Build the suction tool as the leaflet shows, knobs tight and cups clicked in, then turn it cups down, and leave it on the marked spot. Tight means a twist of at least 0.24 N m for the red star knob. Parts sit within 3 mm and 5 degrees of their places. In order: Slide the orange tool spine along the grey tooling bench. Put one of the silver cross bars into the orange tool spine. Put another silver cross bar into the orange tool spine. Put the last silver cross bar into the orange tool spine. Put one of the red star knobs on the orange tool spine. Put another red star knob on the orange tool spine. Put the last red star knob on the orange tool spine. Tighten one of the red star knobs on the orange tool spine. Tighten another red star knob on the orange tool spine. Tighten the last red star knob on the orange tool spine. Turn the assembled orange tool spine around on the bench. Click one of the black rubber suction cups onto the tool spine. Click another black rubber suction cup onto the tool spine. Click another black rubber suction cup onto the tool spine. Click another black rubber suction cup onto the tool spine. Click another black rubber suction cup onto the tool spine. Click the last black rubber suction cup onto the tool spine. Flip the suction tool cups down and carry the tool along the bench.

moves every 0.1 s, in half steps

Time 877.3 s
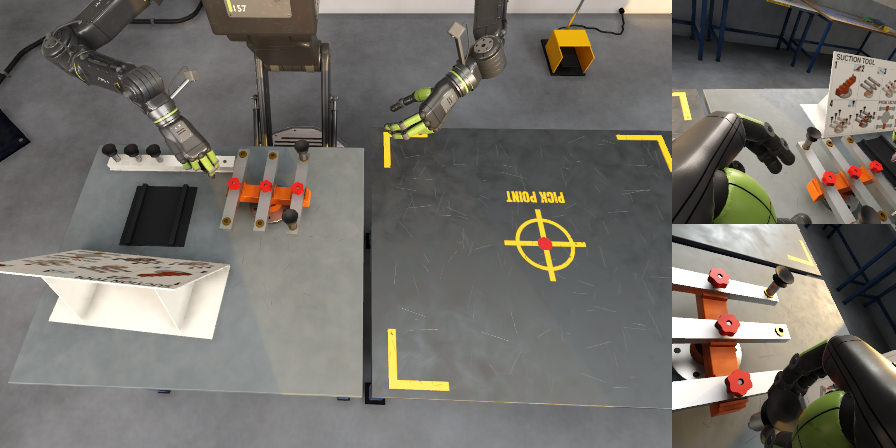C563 R419699388501600497572498431021t515528624i524563626m506564625r490543556l478542551e337663445 L527671398420557518521499598044t515483624i524424625m507424625r490460566l479461560e582636487

R577490433497486500500
R577490433497484500500m500492497
R576488432496484499500
R575490433497486497500
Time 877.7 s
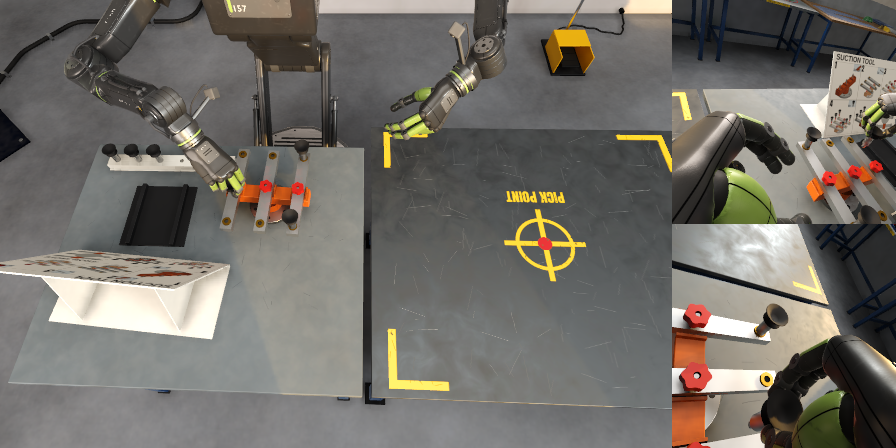C563 R437698372501600496580497440021t515528624i524563625m506564625r490543556l478542551e354663430 L527671399420557518521499598044t515483624i524424625m507424625r490460566l479461560e582636488

R569500439497488497500
R558512447496490499500
R534526469497494500500
R507532490
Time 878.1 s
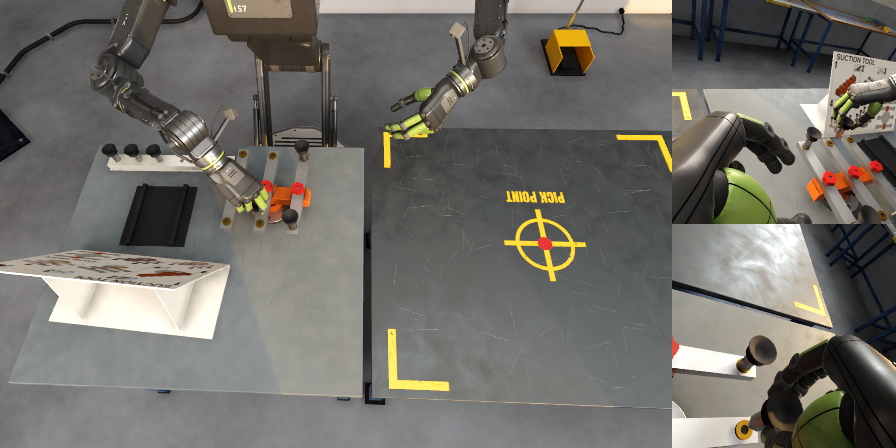C563 R450700361501600496585497447021t515528624i524563625m506564625r490543556l478542551e370663423 L528671398420557518521499598044t515483624i524424625m507424625r490460566l479461560e582636488

R494524500
hold
R497498503499500499500
R499498501
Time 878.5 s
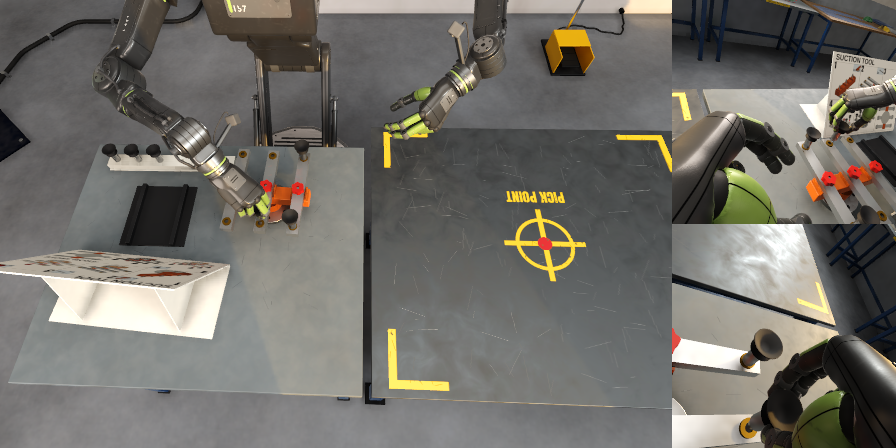C563 R450704361502600495584496447021t515528624i524563625m506564625r490543556l478542551e370665424 L527671399420557518521499598044t515483624i524424625m507424625r490460566l479461560e582636488

R499498501
hold
hold
R497496503t502519495
R496496504
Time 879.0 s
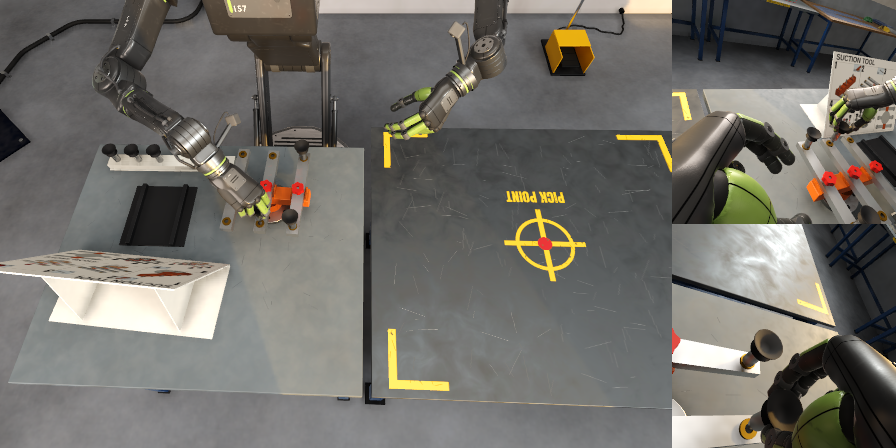C563 R450704361502600495584496447021t515528624i524563625m506564625r490543556l478542551e370665424 L527671399420557518521499598044t515483624i524424625m507424625r490460566l479461560e582636488

hold
hold
hold
R496500501
R494502500501500499500
